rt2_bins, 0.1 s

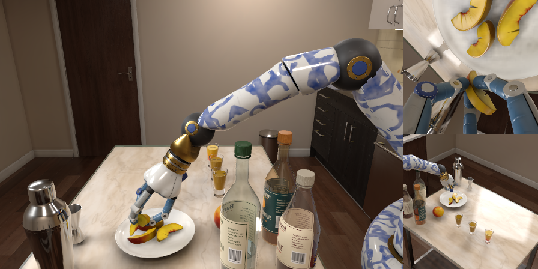R 493 -495 1037, 47 -31 -82, 27 94 -20, 9, tips 0 -11 144, 12 6 145, -12 5 145. Camera 800 27 1444, -66 -67 -33, -71 70 -1

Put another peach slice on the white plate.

0 128 128 124 130 127 130 255 128 128 128 128 128 128 128 128 128
